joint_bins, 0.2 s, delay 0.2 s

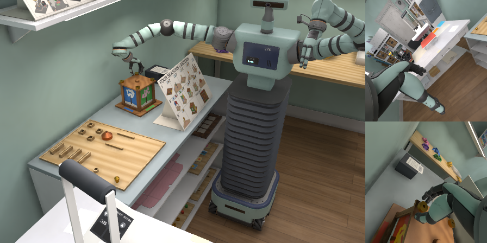R joints 74 93 -108 49 -109 134 -62, 255 -676 172, 0 1 -100, -90 44 0, 34, tips 13 16 104, 20 63 105, 6 63 105. L joints 114 80 -65 97 131 -113 82, 470 259 512, 0 0 -100, -100 0 0, 81, tips 13 10 103, 18 -89 104, 3 -90 105. Torso joints 309. Base. Camera 1768 380 1036, -75 -37 -55, -45 90 0

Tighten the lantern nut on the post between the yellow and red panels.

136 147 131 177 98 98 106 111 128 128 128 128 128 128 128 128 128 128 128 128 128 128 128 128 255 128 128 128 128 128 128 128 128 128 128 128 128 128
